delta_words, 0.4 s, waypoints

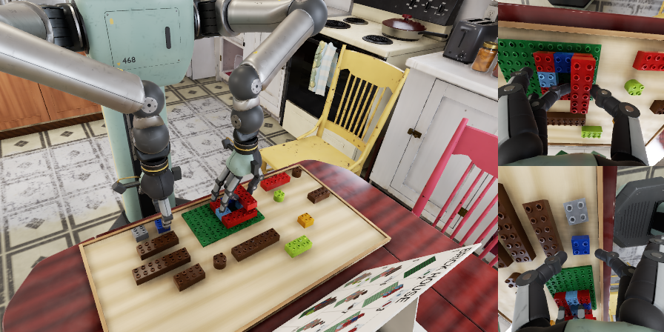R -181 595 574, 0 100 0, -50 0 87, 43, tips 0 -31 144, 23 100 131, 0 30 146, -23 101 131. L 22 582 658, 1 100 0, 84 -1 54, 25, tips 0 22 144, 23 -78 145, 0 -21 146, -23 -78 145. Base. Camera 1411, 4 60 80, 100 -7 0

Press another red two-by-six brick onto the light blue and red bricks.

R right 1 up 1 close 1t500500500i500502498m500501500r500502498 L right 2 near 1 tipaway 0 close 14t500476490i500500500m500535482r500500500 B500500500
